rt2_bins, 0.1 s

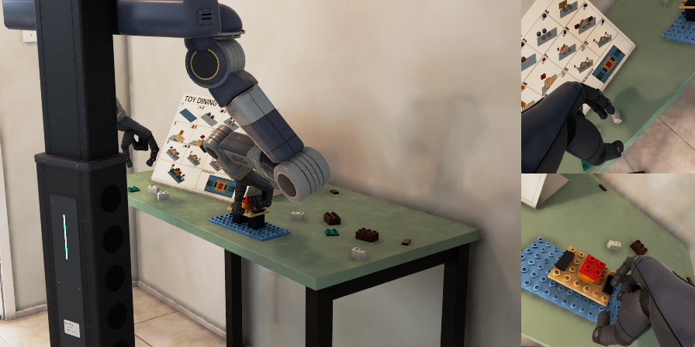R 330 -126 813, 3 10 -99, 95 -31 0, 24, tips 16 20 107, 17 74 107, 6 44 75, -10 40 66, -21 39 59. L 381 290 886, 0 0 -100, -82 57 0, 41, tips 15 -18 124, 24 -75 126, 7 -75 126, -10 -40 66, -21 -39 60. Base. Camera -1294 -1235 1413, 81 54 -24, 55 -83 -1

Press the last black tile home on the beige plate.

0 128 128 126 128 128 128 190 128 128 128 128 128 128 128 128 128 128 128 128 128 128 128 128 128 128 128 128 128 144 128 128 128 128 128 128 128 128 128 128 128 128 128 128 128 128 128 128
